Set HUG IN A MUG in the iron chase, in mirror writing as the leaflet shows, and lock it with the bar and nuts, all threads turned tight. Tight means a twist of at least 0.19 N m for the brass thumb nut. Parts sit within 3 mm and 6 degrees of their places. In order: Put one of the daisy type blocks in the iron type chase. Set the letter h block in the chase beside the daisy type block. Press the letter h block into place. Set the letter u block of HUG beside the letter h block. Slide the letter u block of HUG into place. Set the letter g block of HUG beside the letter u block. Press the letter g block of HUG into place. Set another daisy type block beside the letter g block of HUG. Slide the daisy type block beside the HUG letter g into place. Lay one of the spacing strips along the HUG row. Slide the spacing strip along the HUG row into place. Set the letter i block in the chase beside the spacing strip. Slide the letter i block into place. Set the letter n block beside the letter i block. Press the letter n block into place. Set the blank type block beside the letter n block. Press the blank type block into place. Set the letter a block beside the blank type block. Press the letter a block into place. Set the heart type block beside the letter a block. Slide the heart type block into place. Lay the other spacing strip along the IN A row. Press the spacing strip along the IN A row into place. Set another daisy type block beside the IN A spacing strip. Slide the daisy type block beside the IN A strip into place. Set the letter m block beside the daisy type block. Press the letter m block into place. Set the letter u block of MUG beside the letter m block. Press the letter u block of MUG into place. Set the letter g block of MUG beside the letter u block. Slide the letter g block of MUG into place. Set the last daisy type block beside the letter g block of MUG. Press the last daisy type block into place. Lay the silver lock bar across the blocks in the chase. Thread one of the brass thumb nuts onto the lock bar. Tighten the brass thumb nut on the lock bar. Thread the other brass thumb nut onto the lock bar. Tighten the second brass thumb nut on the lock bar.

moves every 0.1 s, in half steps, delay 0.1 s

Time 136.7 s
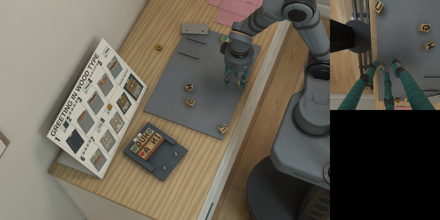C562 R547890486499600499407499465044e582770475

R530510529501488498500
R512504513
R503502504
hold
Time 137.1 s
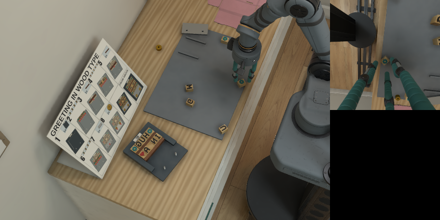C562 R553892492500600500410500457044e585771479

hold
R498512499
R498526499
R498536499
